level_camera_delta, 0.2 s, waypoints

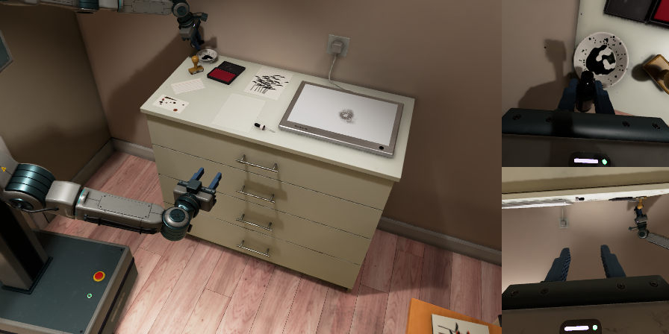R -105 897 845, 36 8 93, -93 3 36, 46. L -213 937 1677, 29 93 23, -27 32 -91, 24. Camera 1865, 1 71 70, 100 -2 0

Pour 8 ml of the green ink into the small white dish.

R500500500500500500500 L500500500500500500476
